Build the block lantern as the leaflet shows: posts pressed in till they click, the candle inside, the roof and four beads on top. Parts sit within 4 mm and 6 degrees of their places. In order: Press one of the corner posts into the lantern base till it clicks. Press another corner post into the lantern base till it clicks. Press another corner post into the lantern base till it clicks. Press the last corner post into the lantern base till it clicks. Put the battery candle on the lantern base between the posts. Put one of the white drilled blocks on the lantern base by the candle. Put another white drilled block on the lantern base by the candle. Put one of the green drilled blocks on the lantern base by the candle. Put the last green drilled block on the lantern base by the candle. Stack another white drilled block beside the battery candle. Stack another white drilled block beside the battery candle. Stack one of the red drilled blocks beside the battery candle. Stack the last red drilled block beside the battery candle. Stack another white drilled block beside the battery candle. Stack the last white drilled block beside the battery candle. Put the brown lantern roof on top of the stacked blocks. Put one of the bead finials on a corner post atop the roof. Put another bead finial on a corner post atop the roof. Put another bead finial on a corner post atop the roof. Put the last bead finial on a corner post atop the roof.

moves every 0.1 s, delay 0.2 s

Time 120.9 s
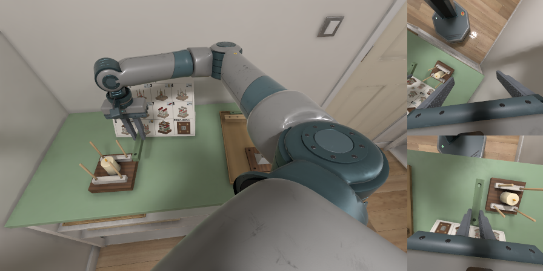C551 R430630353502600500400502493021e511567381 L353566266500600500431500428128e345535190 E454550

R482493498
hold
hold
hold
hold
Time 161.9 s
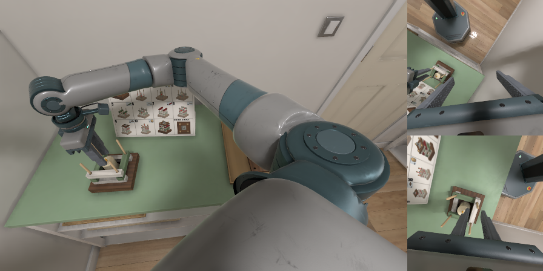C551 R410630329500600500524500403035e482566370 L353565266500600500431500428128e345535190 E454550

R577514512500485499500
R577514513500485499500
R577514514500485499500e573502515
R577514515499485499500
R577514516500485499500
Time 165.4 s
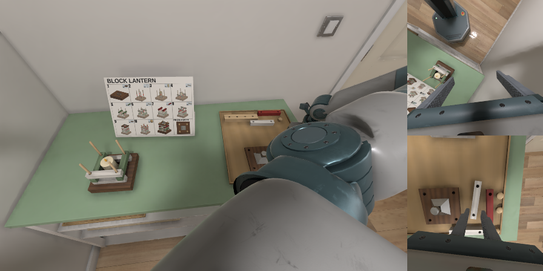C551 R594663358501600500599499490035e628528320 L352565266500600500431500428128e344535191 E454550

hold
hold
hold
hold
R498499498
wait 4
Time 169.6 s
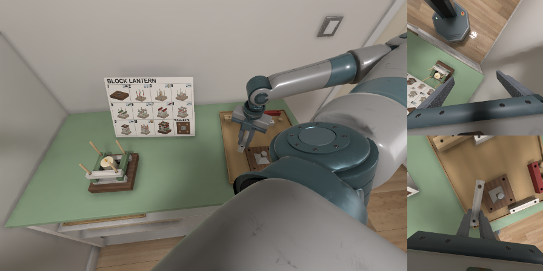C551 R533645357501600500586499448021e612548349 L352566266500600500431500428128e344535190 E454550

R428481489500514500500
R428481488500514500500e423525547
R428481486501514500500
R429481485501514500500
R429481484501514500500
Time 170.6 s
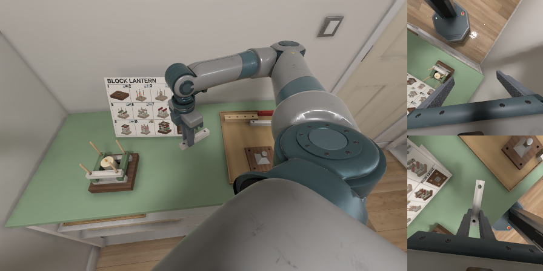C551 R477631349501600500560499420021e554567381 L353566266500600500431500428128e344535190 E454550

R427491487500515500500
R427493487501515501500
R427495488501515501500
R427497489501514501500
R426499490500514501500
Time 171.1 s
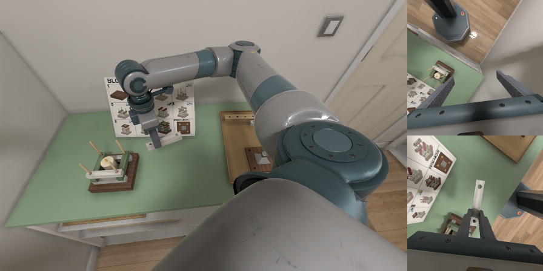C551 R448627343501600500543499410021e522567383 L353565266500600500431500428128e345535190 E454550

R426500491500514501500
R426500492501514501500
R428500492501514501500
R433499493501513501500
R442499494501512501500e450495474
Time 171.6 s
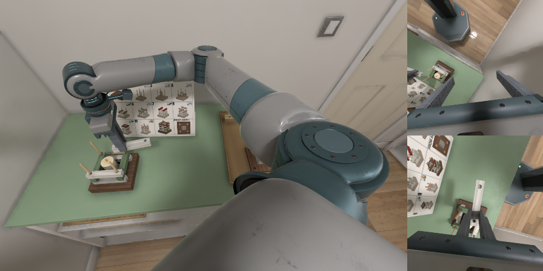C551 R419627339501600499524499403021e494568376 L353566266500600500431500428128e345535190 E454550

R455499496501509501500
R469499497501506501500
R483499499
R493499500500502501500
R499499501500501501500
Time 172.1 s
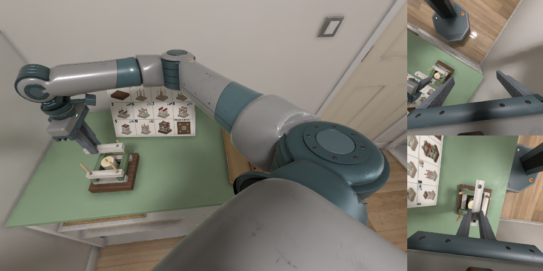C551 R397627337502600500509500400021e476567366 L353566266500600500431500428128e345535190 E454550

hold
hold
hold
hold
hold
R503499500
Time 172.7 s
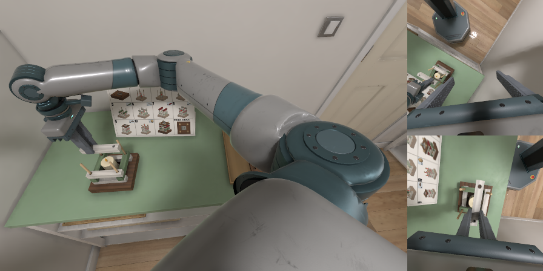C551 R395627337501600500508500400021e474567365 L353566266500600500431500428128e345535190 E454550

R503499501
hold
hold
R502499500
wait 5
R498500508
R495500516
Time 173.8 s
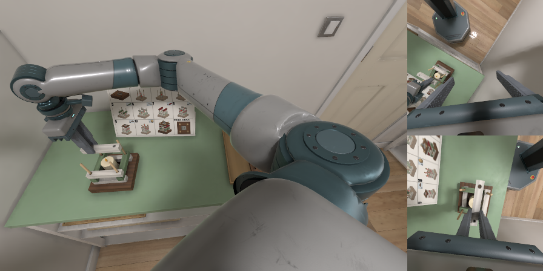C551 R395627337501600500508500400021e474567366 L353566266500600500431500428128e345535190 E454550

R490500527
R488501532500500501500
R488502531
R491503526
R494505517
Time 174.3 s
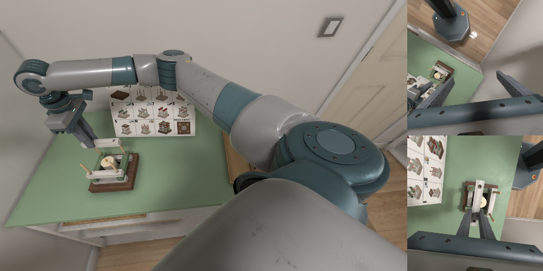C551 R392627345501600500508500400021e474566365 L353566266500600500431500428128e345535190 E454550

R498507509
R500508503
R501508501
hold
hold
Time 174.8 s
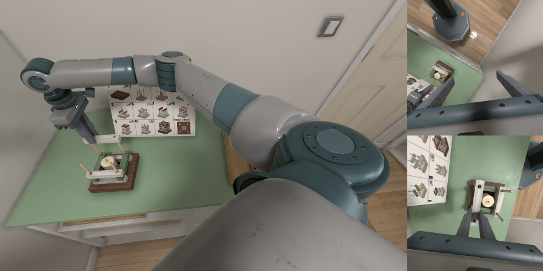C551 R389630350500600500508500400021e473567365 L353566266500600500431500428128e345535190 E454550

hold
hold
R502508499
R502517500
R501530500
R501538500e499519495
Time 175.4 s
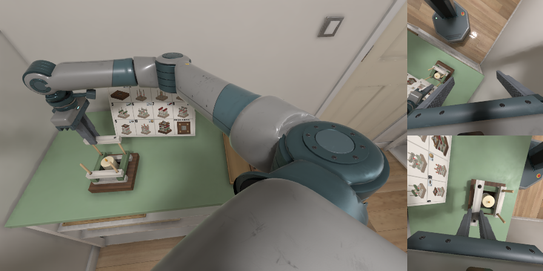C551 R389632351500600500508500400021e473568365 L353566266500600500431500428128e345535190 E454550

R501542500
R501540500
R501531500
R501524499
R501516500
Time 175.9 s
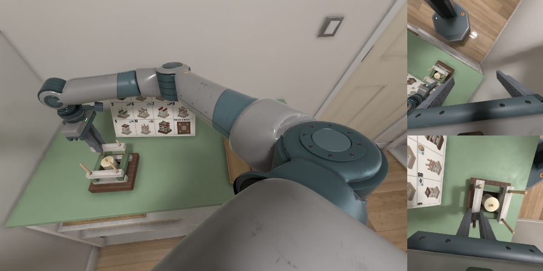C551 R389646351501600500508500400021e473575363 L353566266500600500431500428128e345535190 E454550

R502513500
hold
hold
R501500500
hold
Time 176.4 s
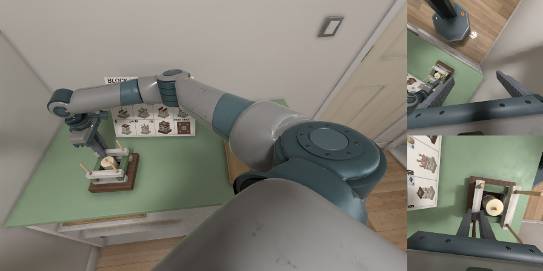C551 R389653350500600500508500400021e473580362 L353566266500600500431500428128e345535190 E454550

hold
R501499500500499500515
R502499500500499500507
hold
hold
R502497500
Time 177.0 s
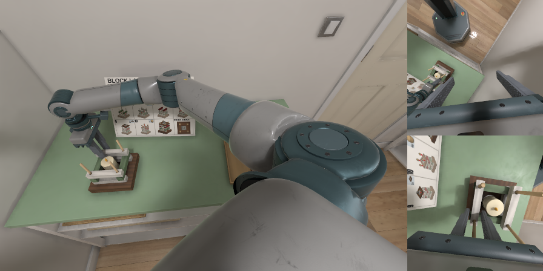C551 R389654351500600500509500400028e473580362 L353566266500600500431500428128e345535190 E454550

R501489500
R501478500
R501461500
R502447500e498471506
R506436501
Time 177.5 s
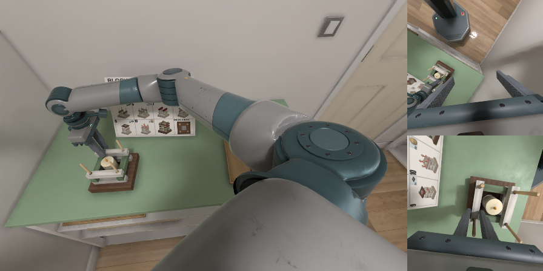C551 R389650351500600500509500400028e473579362 L353566266500600500431500428128e345535190 E454550

R512434504500501500507
R530450512
R549470519
R563487527
R570494529e563499530
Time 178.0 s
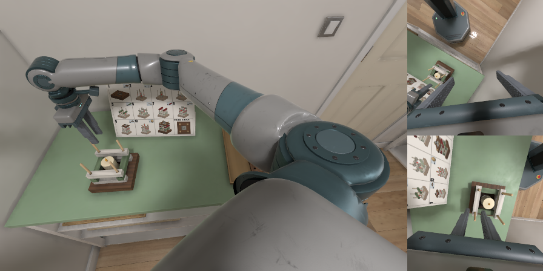C551 R394628353500600501508501400035e476567367 L353566266500600500431500428128e345535190 E454550

R572498529e566500527
R572499529e569498524
R572500529
R572500529
R572501529499501499500
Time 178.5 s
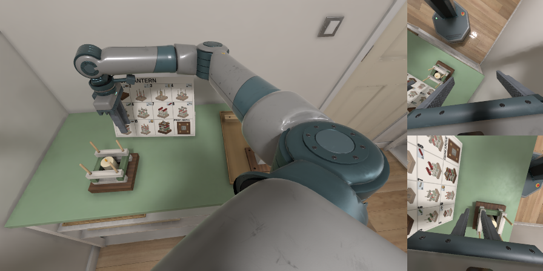C551 R420626364500600501508501400035e501566378 L353566266500600500431500428128e345535190 E454550

R572501529
R572503529
R571505529
R571508528
R570509528
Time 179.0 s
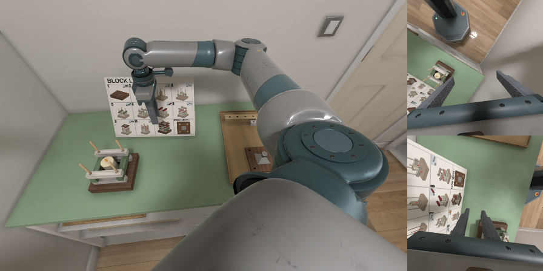C551 R447627376500600500507500400035e529566383 L353565266500600500431500428128e345535190 E454550

R570511528500501499500e567496490
R570513528e563492488
R570515529
R569517528
R569517528
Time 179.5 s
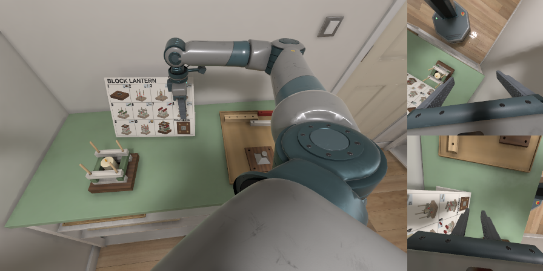C551 R474631388500600500506500400035e557565381 L353566266500600500431500428128e344535190 E454550

R569517528
R569518528501501500500
R568518527
R568518527
R568518527
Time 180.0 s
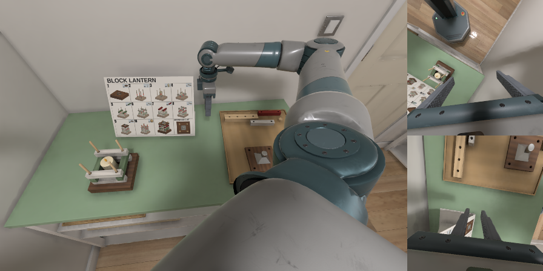C551 R501638399500600500506500400035e579562373 L353565266500600500431500428128e344535190 E454550

R569518528
R569518528
R569518528
R568518527
R568518527501501500500
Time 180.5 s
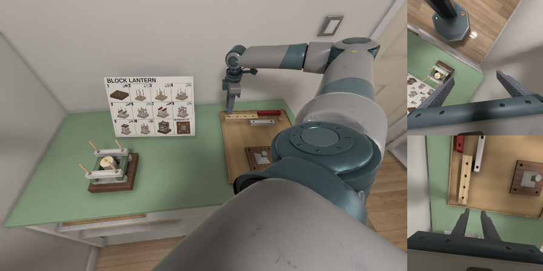C551 R528646411500600500505500400035e595558365 L353565266500600500431500428128e344535190 E454550

R568517528
R568517528
R569517528501501499500
R569518527
R568518527
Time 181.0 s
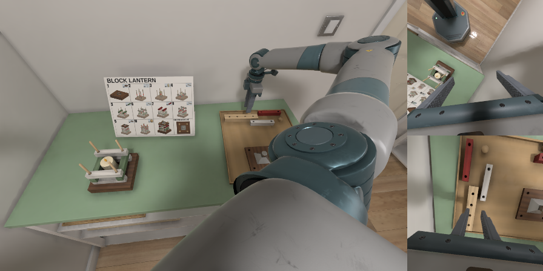C551 R554654422500600500505500400035e602555359 L353565266500600500431500428128e344535190 E454550

R562516525
R555513522
R542510516
R529506511
R516503506
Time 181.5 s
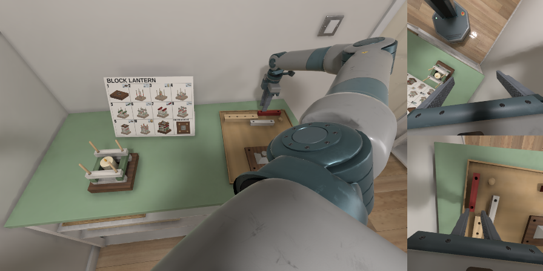C551 R579661433500600500504500400035e602556359 L352565266500600500431500428128e344535190 E454550

hold
hold
hold
hold
hold
hold
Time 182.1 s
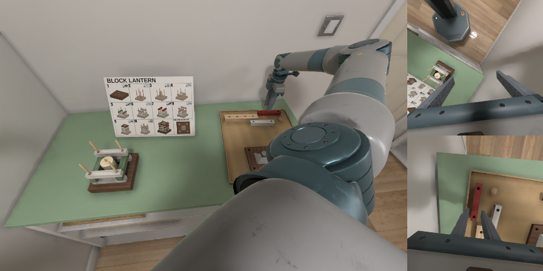C551 R585662435501600500504500400035e601557360 L352565266500600500431500428128e344535190 E454550

hold
hold
R499498498
R498498498
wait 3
R498505499
R496512499499500501500
R496520499
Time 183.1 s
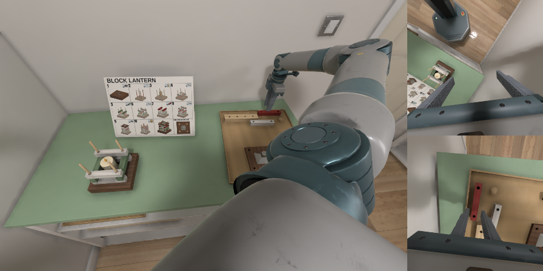C551 R584662435501600500504500400035e601557360 L352565266500600500431500428128e344535190 E454550

R497523499
R499522499
R500518498
hold
R500505499
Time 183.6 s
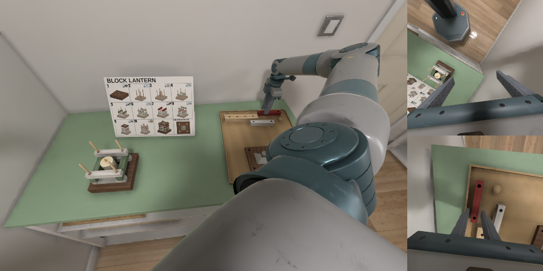C551 R583670435500600499504499400035e598561362 L352565266500600500431500428128e344535190 E454550

hold
R500499499501501500465
hold
hold
R500498499500500500500
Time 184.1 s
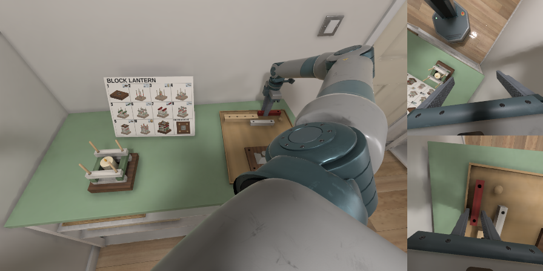C551 R583673435500600499504499400026e597562363 L352565266500600500431500428128e344535190 E454550

hold
R500499499
hold
hold
R500488498
R499477498500499500500
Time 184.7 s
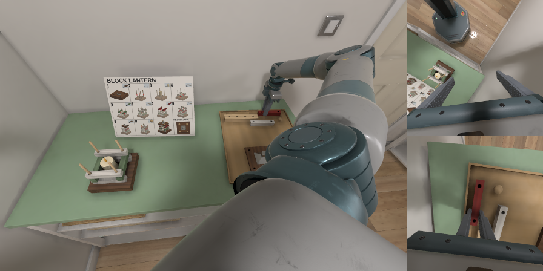C551 R583673435500600500503500400021e597562363 L352565266500600500431500428128e344535190 E454550

R496460497500496500500
R490450493500492500500
R476449485500488500500
R460456476500485500500
R447467469500484500500
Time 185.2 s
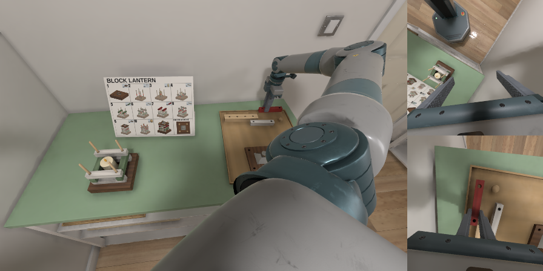C551 R582663435500600500507500400021e600558360 L352565266500600500431500428128e344535190 E454550

R440475466499484500500
R437480464499485500500
R435482463499485501500
R435483462500485501500
R435483462499484501500
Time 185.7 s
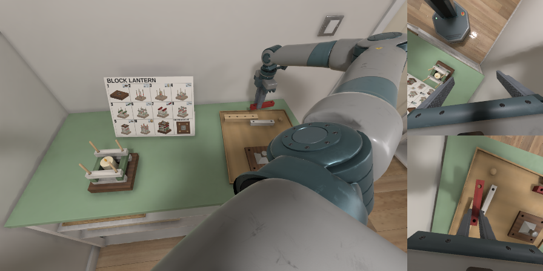C551 R563650424501600500527500404021e605552357 L352565266500600500431500428128e344535190 E454550

R435483462500484500500
R435483463499484500500
R435483463499485500500e479511518
R435483463499485500500e474510520 Le500500501
R435482463500485500500
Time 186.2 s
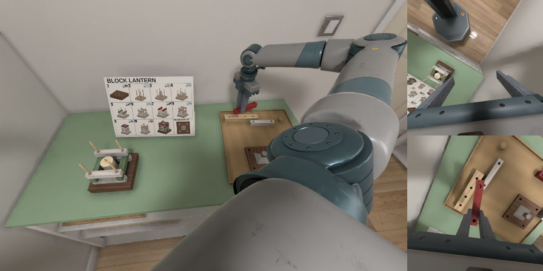C551 R537644410501600500547500412021e602554359 L353565266500600500431500428128e344535190 E454550

R435483463500484500500
R435482462500484500500
R436483462500485500500
R436483463500485500500
R436483463500485500500e448511526
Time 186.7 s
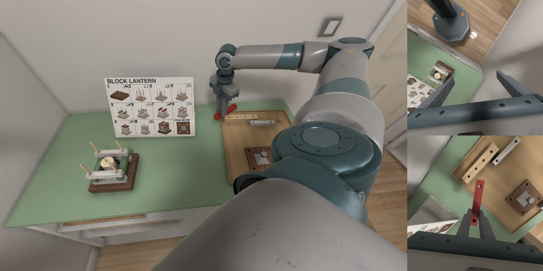C551 R512639396501600500564499423021e591559367 L353566266500600500431500428128e344535190 E454550

R435483463499484501500e444509525
R435484462499484500500e440509524
R435485462500484500500e434510522
R435486462500485500500e432507520
R435487463500485500500e429506517
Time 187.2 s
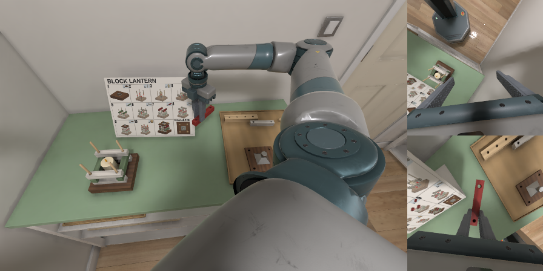C551 R487632381501600500579499439021e571564377 L353566266500600500431500428128e344535190 E454550

R435489463500485500500
R435491462500484501500
R434493462500484501500
R434494462500484501500
R434496462500485500500
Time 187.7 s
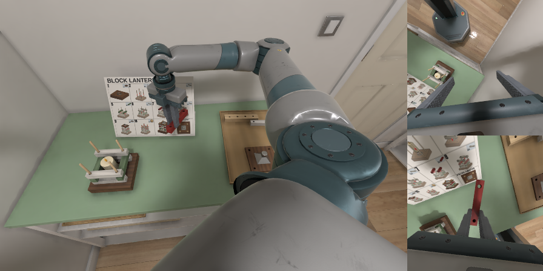C551 R461627367501600500590499456021e543565383 L353565266500600500431500428128e345535190 E454550

R435497462500485500500
R435498462500485501500
R434499462500484501500
R434499462500484501500
R435499462500485501500e429498476
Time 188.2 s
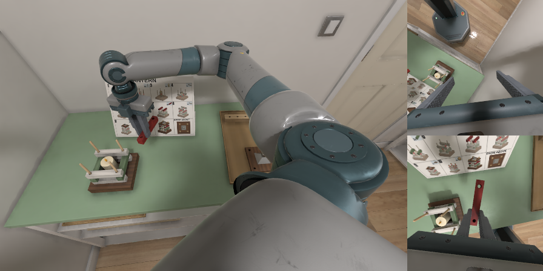C551 R435626352502600500597498477021e513567381 L353565266500600500431500428128e345535190 E454550

R436499463500485501500
R441499466501486501500
R448500470501488501500
R460499477500491501500
R473499484500493501500
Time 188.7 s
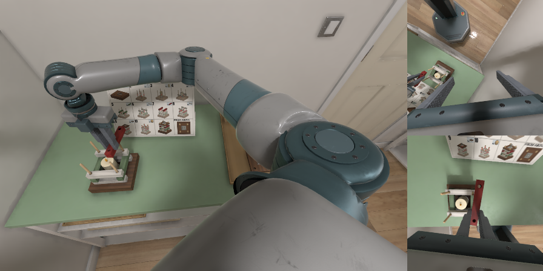C551 R409627338502600500600498497021e486567372 L353566266500600500431500428128e345535190 E454550

R485499491
hold
hold
hold
hold
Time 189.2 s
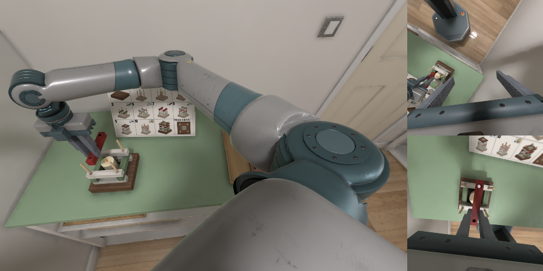C551 R398627331501600500600499507021e475567366 L353566266500600500431500428128e345535190 E454550

hold
hold
R503500500
R504500501
hold
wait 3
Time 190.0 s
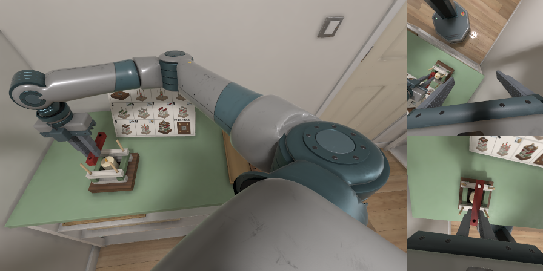C551 R398627331501600500600499507021e475567366 L353566266500600500431500428128e345535190 E454550

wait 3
R490499499
R479500498500500501500
R468500497
R465501496500499501500
R472504497
R483507498
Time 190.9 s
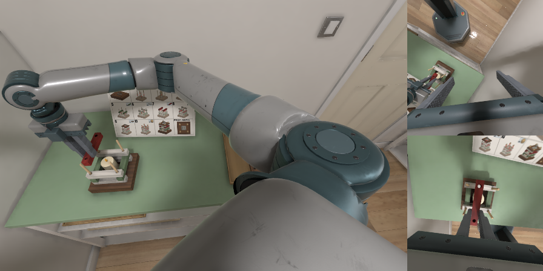C551 R393627331501600500600499507021e471567363 L353566266500600500431500428128e345535190 E454550

R493509499
R499509500
R501507500500500501500
hold
hold
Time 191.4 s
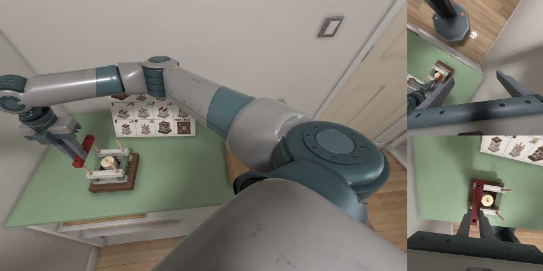C551 R386630330501600500600499508021e466568359 L353566266500600500431500428128e345535190 E454550

hold
hold
hold
R501508500
R501518500
R502530499
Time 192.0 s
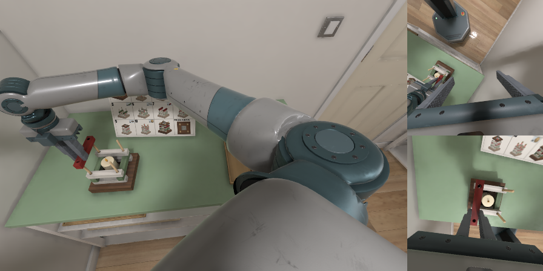C551 R385631330500600500600500508021e466569359 L353566266500600500431500428128e345535190 E454550

R502535499
R502533499e500516496
R502526500
R502519499
R502513499
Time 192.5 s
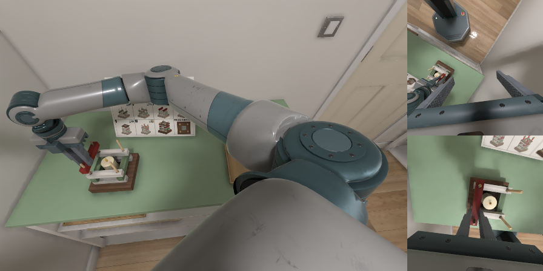C551 R385642330500600500600500508021e466575358 L353566266500600500431500428128e345535190 E454550

R501508500
hold
R501501500
hold
hold
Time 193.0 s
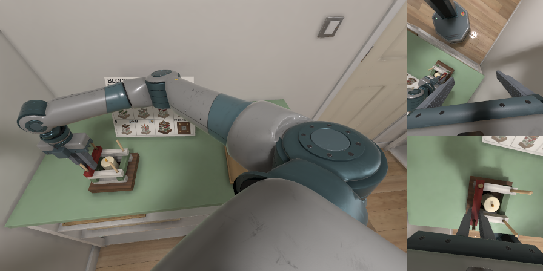C551 R385648330500600500600500508021e466577357 L353566266500600500431500428128e345535190 E454550

R502499500500500500515
R502499500500500500507
hold
hold
R501494500
R501484500
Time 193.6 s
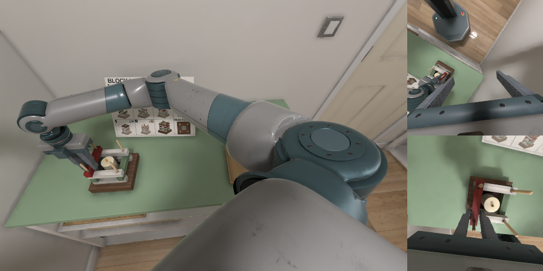C551 R386648330500600500600500508028e466577357 L353566266500600500431500428128e345535190 E454550

R501469500
R501453500
R506448500500504501500
R516452501500511500500
R531467504500518500507
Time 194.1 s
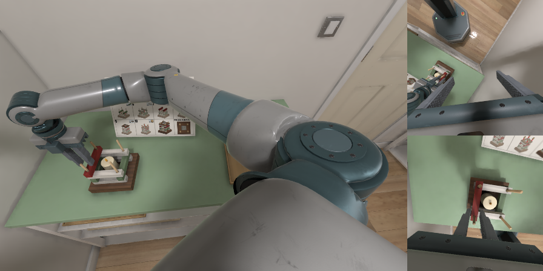C551 R385638330500600500600500508028e466573358 L353566266500600500431500428128e345535190 E454550

R546484506500522500500
R558498509500525500500e543505528
R564506509500526499500
R567509509500526499500
R568510508499526499500
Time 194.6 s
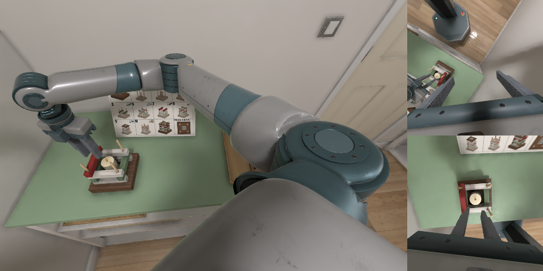C551 R399629332499600501598501482035e475569366 L353566266500600500431500428128e345535190 E454550

R568511508499526499500
R568511509499526499500
R568511509500526499500
R568511510500526499500
R567511509500526499500
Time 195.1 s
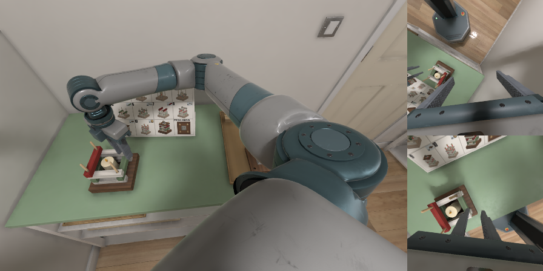C551 R425633336499600501586501449035e497574376 L353566266500600500431500428128e345535190 E454550

R566511510500526499500
R566510510500526499500
R565510511500526499500
R565510511499526499500
R564510512499526500500
